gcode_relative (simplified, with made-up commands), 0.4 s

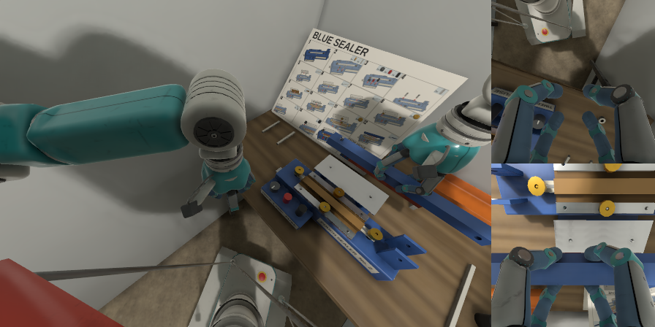R 416 -213 156, 0 -2 -100, 97 25 0, 39, tips 0 -26 122, 26 0 122, 0 26 123, -26 0 122. L 279 111 122, 0 1 -100, -59 81 0, 36, tips 0 25 123, 25 0 123, 0 -25 123, -25 0 123. Base. Head 20 55. Camera 144 25 455, 54 20 -82, 34 -94 0

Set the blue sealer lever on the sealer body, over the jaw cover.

T1 G91 G1 X-40.9 Y65.9 Z-18.8 A0.0 B0.0 C0.0 S24.1
T2 G91 G1 X0.0 Y0.0 Z0.0 A0.0 B0.0 C0.0 S36.8
